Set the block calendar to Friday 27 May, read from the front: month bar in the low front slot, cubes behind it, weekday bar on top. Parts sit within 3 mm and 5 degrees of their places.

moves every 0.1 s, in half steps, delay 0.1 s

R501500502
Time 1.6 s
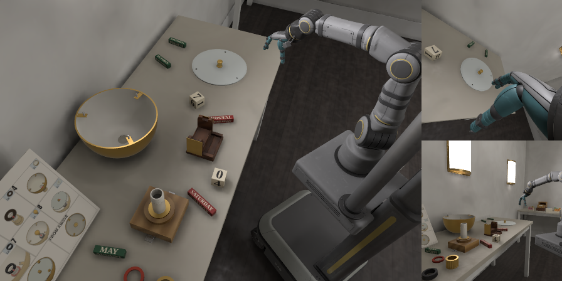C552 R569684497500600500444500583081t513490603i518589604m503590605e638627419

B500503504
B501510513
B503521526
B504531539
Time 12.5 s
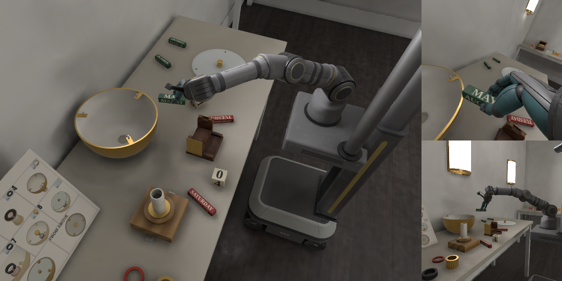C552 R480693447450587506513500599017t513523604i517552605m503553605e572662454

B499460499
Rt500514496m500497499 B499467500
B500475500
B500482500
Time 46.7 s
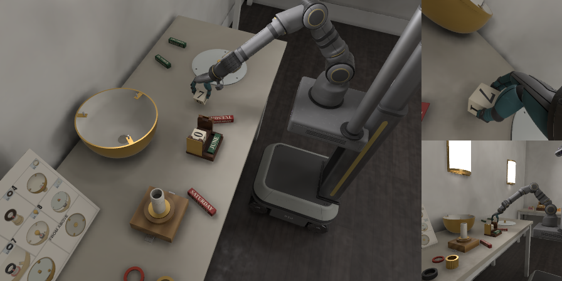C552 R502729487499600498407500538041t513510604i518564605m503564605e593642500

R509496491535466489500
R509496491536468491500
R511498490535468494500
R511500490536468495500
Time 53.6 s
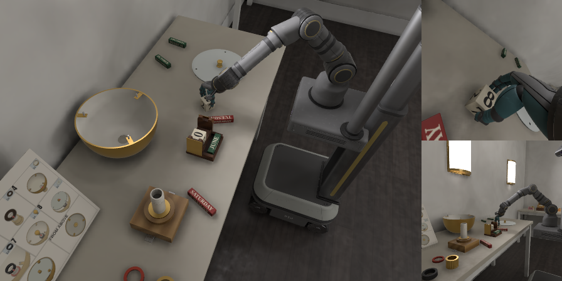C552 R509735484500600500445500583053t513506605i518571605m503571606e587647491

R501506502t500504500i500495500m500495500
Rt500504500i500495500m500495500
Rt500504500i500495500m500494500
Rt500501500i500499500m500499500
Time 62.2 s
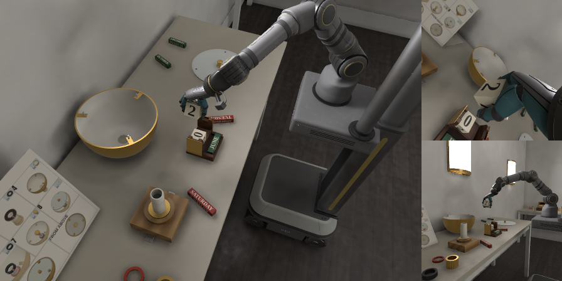C552 R496684416499600498405500531041t513511605i517564605m504565605e583621463

B500546501
B500533500
B500518500
B504505500
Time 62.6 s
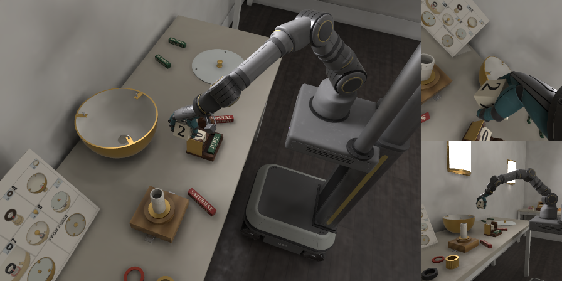C552 R490684399499600498405500531041t513511605i517564605m504565605e576621444

B515500500
B530499500
B543500500
B553500501
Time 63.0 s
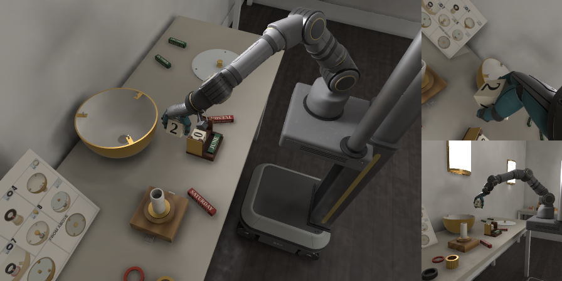C552 R482684402499600498405500531041t513511605i517564605m504565605e570621445

B557500501
B556500500
B549500500
B539500500
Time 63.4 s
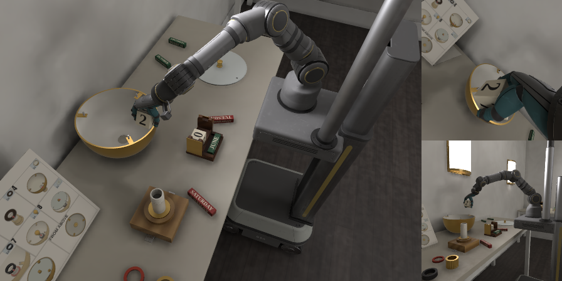C552 R459684410499600498405500531041t513511605i517564605m504565605e548621453

B525500500
hold
hold
hold
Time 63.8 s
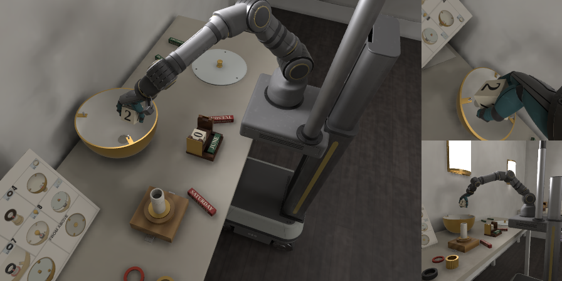C552 R450684412500600498405500531041t513511605i517564605m504565605e536621457

hold
hold
hold
hold
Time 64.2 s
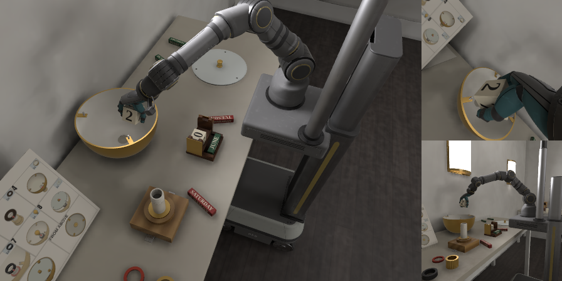C552 R451684412499600498405500531041t513511605i517564605m504565605e537621456

R510494515495494503500
R519494529490486503500
R533498548483476506500
R541506560477468507500
R547514568472462507500t499514498i501491499m500495499
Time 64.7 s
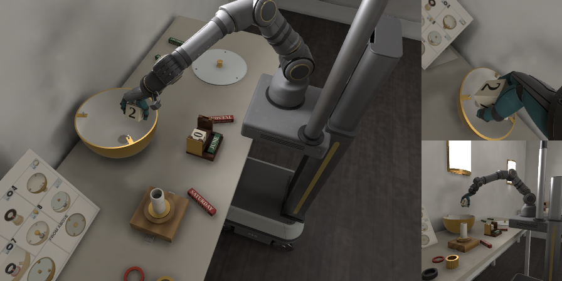C552 R454684417497600492402499522041t513511605i517564605m504565605e544614464

R549520571471460505500
R549526571470460504500
R547530572470460502500
R545532571470460502500
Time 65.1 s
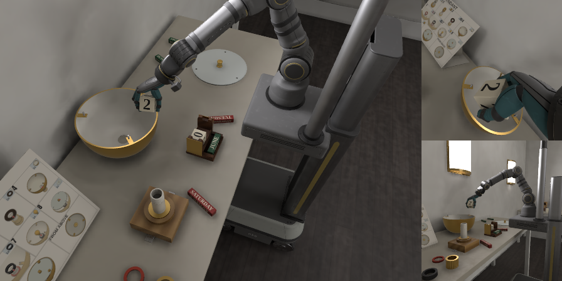C552 R461687426498597477400498502041t512511604i519564605m504565605e552610472

R542530571469460500500
R541526569468460498500e505598692
R541524569467460496500t502514498e512630689
R541526569469460496500e517652668
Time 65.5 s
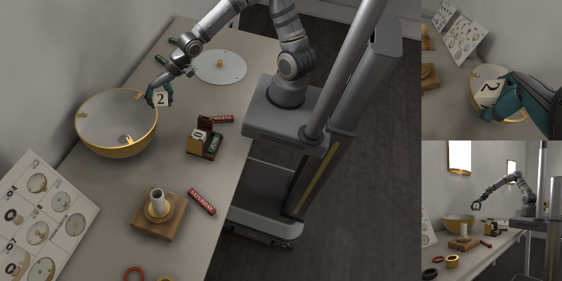C552 R470694438507591460403497477041t511511604i519564605m504565605e553622505

R540532567468460494500e524662638
R539538565469460491500
R541544564470460488500
R541546564471458488500
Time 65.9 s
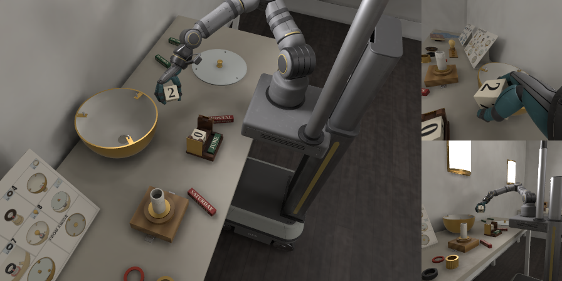C552 R477698447519584448409495459041t512511604i519564605m504565605e556642522

R542548562472458485500
R539552561475460481500
R541556560477460480500
R540560558479460479500
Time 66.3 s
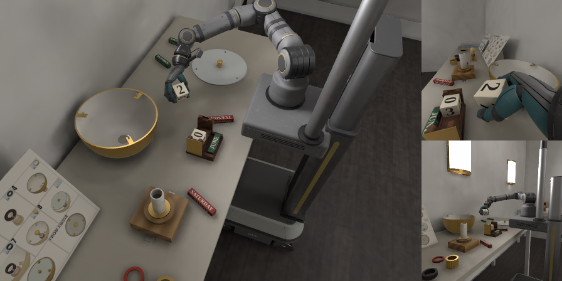C552 R484706458538572442420494440041t512511604i519564605m504565605e558662528

R539564556478460478500
R537570555479460477500
R536576554480460474500e451564469
R534586550485458474500t502514498i499491498e438564457
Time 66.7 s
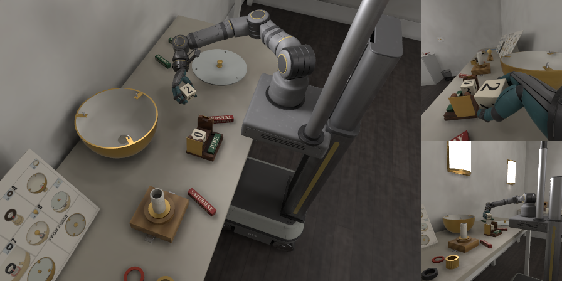C552 R492718468561557445437493423041t512511604i519564605m504565605e552676526

R530594543487460473500e432566445
R523596533490464476500e427554434
R515590521494472479500e424542429
R508568512498482487500e440528443
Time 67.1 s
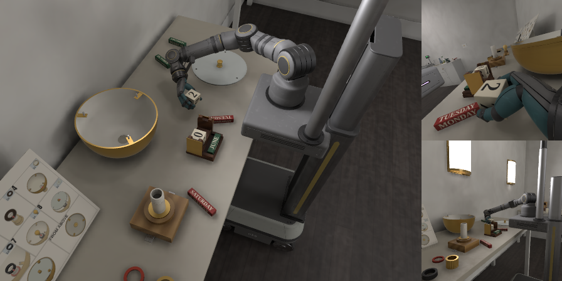C552 R497731475577544455452493412041t513511605i518564605m504565605e544684519

R502546504e461516462
R499526503502496499500e479506477
R498516501e487502487
R498508501e492500493
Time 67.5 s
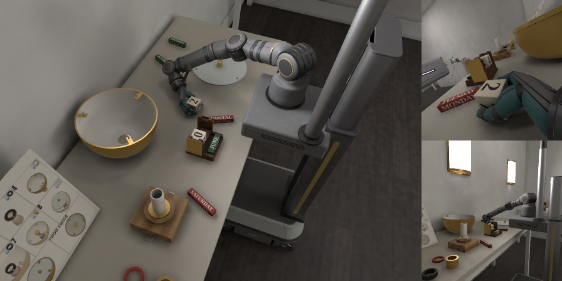C552 R498740477583539460459495409041t513511605i518564605m504565605e537688511

hold
hold
hold
hold
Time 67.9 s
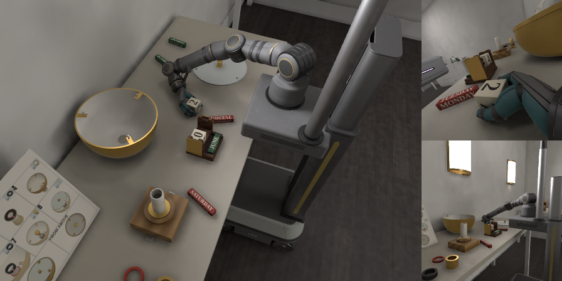C552 R498741477583539461459495409041t513511605i518564605m504565605e536688510

hold
R499500498
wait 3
Rt501511499i499494499m500497500
R500502500t500504500i500498500m500499500
R500500500t500499500i500501500m500501500
R502496499t500499500i500501500m500501500
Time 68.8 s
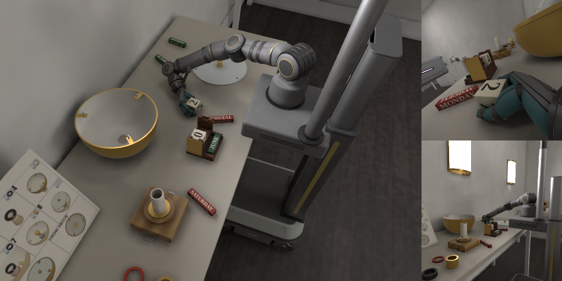C552 R498741476583539461459495409041t513511605i518564605m504565605e536688510

R502480499t500498500i500502500m500502500
R500460500t500498500i500502500m500503500
R500430500t500495500i500507500m500506500
R500408500t500492500i500510500m500510500
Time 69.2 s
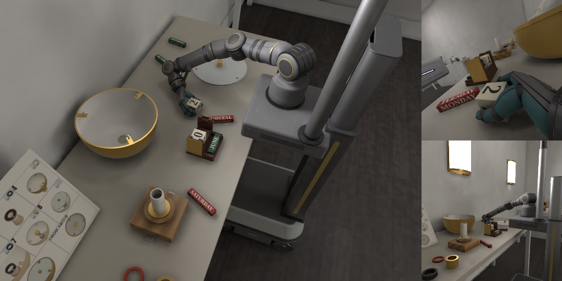C552 R498739476583539461459495409046t513508605i518567605m504567605e536686512

R501394502t500494500
R501388502t500497500
R501386502
R502388499e522446522
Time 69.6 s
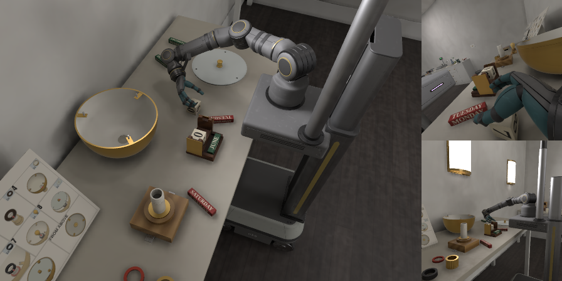C552 R498723476583540461459495409062t513502605i518576605m504576605e540676517

R500404500e517458516
R500428500e513468509
R500456500
hold
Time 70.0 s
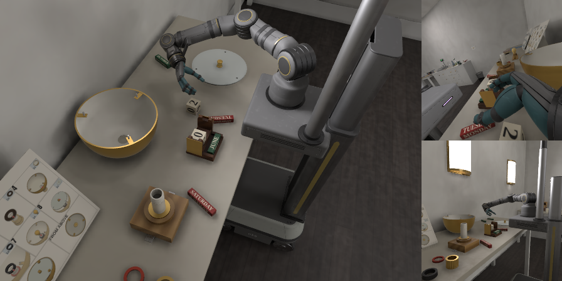C552 R498706476583540461459495409063t513501605i518576605m504577605e543668520

hold
hold
hold
B499500500
B491500500
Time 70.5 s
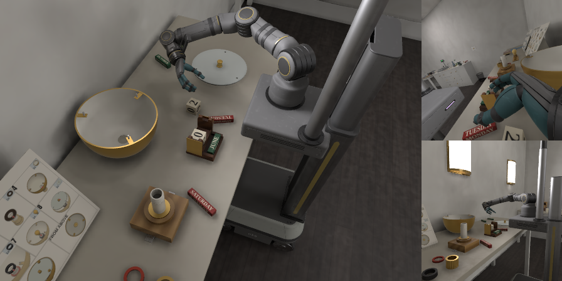C552 R498704476583539461460495409063t513501605i518576605m504577605e543666521

B478500499
B463500498
B451499498
B444499498
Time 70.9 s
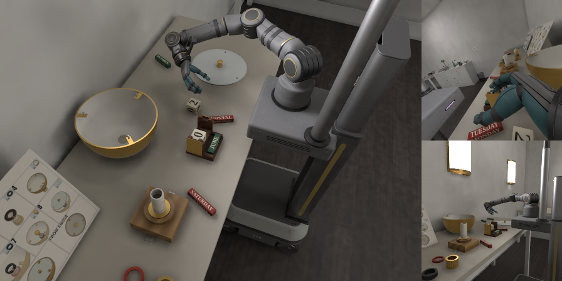C552 R506704474583539461459495409063t513501605i518576605m504577605e552666518

R503498501 B443499498
B448500498
B457500498
B470500499
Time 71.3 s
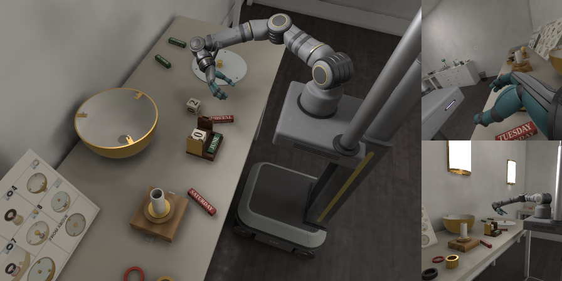C552 R529704467583539460459495409063t513501605i518576605m504577605e575666511

B486500499
hold
hold
hold
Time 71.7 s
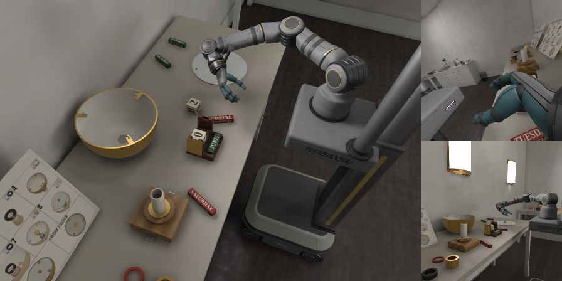C552 R537704464583539460458495409063t513501605i518576605m504577605e582666508

hold
hold
hold
R500502500
R500512500e500514500
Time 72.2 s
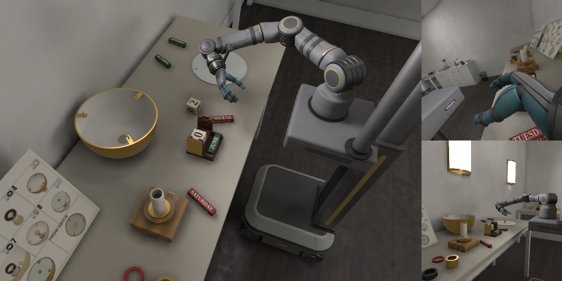C552 R536704464583539460458495409063t513501605i518576605m504577605e582666508

R500528500e500530500
R500546500e500546500
R500560500e499556498
R501566502e497560499
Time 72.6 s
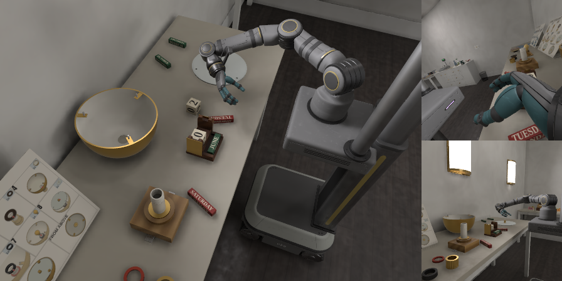C552 R536708464583539460458495409063t513501605i518576605m504577605e582670508

R501558502e499554498
R501556502e500554500
R500554500e500556500
R500556500e500558500
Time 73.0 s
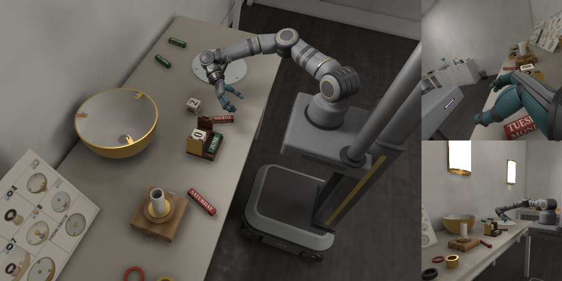C552 R537718464583539460458495409063t513501605i518576605m504577605e582680508

R500552500e500556500
R500540500e503548501
hold
hold
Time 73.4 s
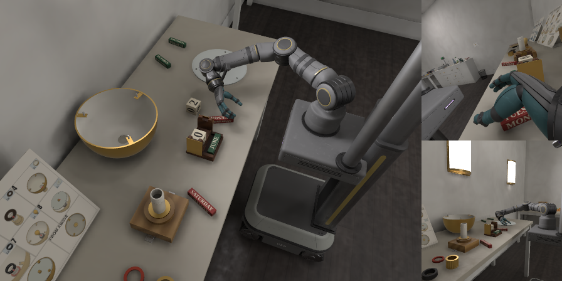C552 R537727464583539460458495409063t513501605i518576605m504577605e582689508

hold
hold
R489498505504500507500
R478494509505500515500
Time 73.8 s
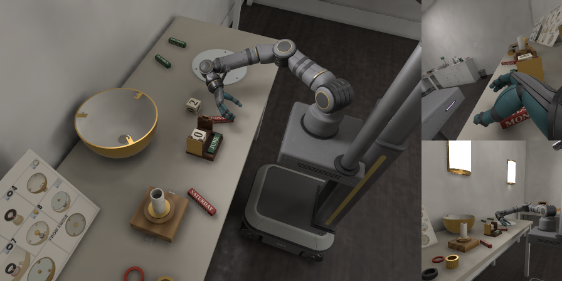C552 R536728464583539460458495409063t513501605i518576605m504577605e582691508

R464490513511500526500
R454488514513502534500
R448486517515502539500
R446486518518502540500
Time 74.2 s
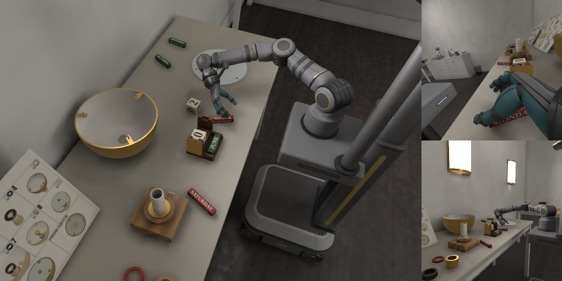C552 R530727466576553462459494409063t513501605i518576605m504577605e580688507

R445486519519502542500
R445486519519502542500
R447488520519502542500
R448488517520502539500
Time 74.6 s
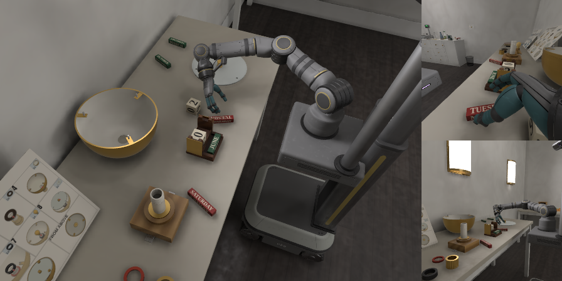C552 R520726470560573468459494409063t513501605i518576605m504577605e578684504

R448488517520504539500
R448490517522504540500
R449492519522504540500
R449494519522504540500
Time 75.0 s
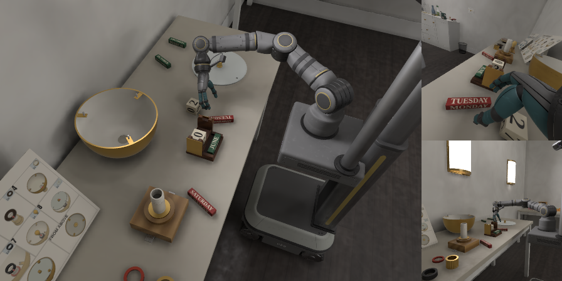C552 R510724473538590478458496409063t513501605i518576605m504577605e578678503

R449496519522504540500e509484504
R448498517522504540500
R450504516522504540500
R452510515523504538500
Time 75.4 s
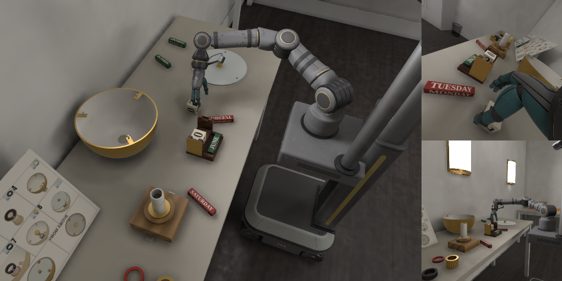C552 R502724476519597489457498410063t513501605i518576605m504577605e579676503

R462516513520504530500
R473518509514504524500
R487514504
R495508503504502509500
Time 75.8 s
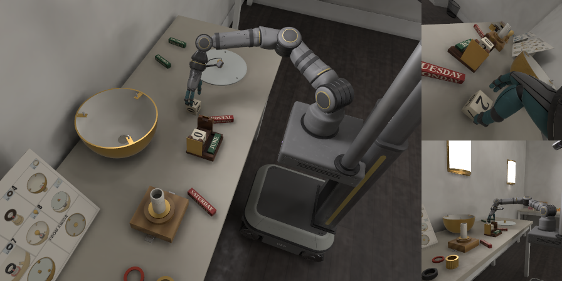C552 R495727478502600499455500410063t513501605i518576605m504577605e581675504

R498502501502500504500
hold
R500500500
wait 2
R500520500t500502500i500497500m500497500
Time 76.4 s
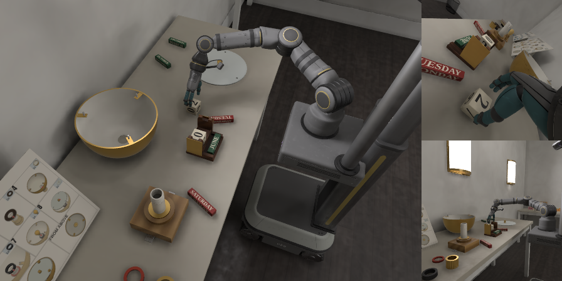C552 R494728479500600500455500411063t513501605i518576605m504577605e581675505

R500538500t500504500i500495500m500495500
R502546499t500504500i500495500
R502540499t500504500i500495500m500495500
R500524500t500504500i500495500m500495500
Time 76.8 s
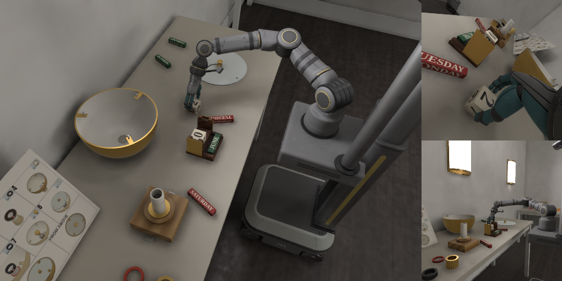C552 R495733478500600500455500410055t513505605i518572605m504572605e581676505

R500514500t500504500i500495500m500495500
Rt500504500i500495500m500495500
Rt500504500i500495500m500495500
Rt500504500i500495500m500495500
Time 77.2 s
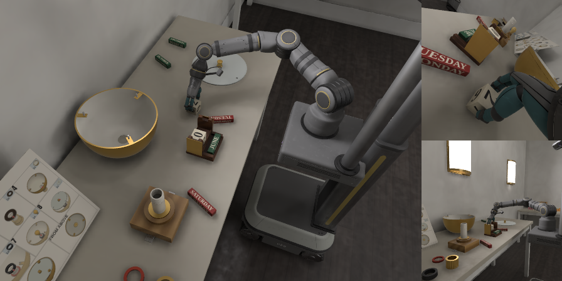C552 R495736478500600500455500411044t513509605i518565605m504566605e581678505

Rt500501500i500499500m499500500
Rt500507499i500497499m500499499
Rt500512499i499494499m500498499
Rt500515498i499492499m500496499
R500494500
R500476500500504500500t501514498i500490498m500494499
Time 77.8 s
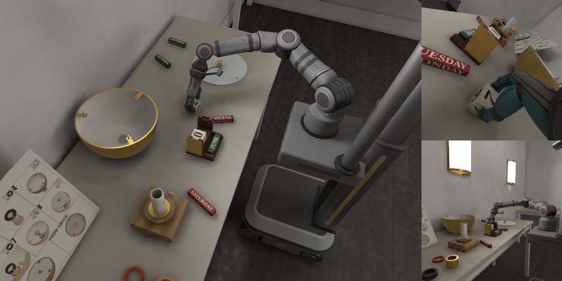C552 R495736478500600500455500411042t513510604i518564605m504565605e581678505

R501456497500512500500
R503434492500524500500
R504420482500534500500e534442501
R507418474500542500500
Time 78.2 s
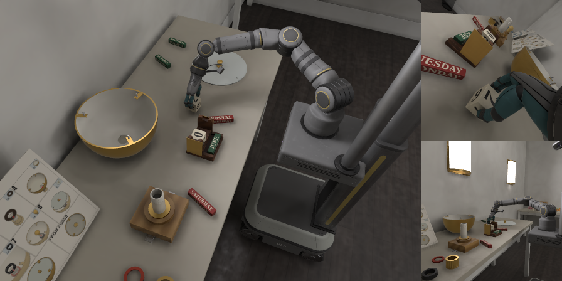C552 R495730478500600500450500413041t513510604i518564605m503565605e583674505

R508424467500546500500
R511434463500546500500
R511442459498546501500
R512450456498546501500
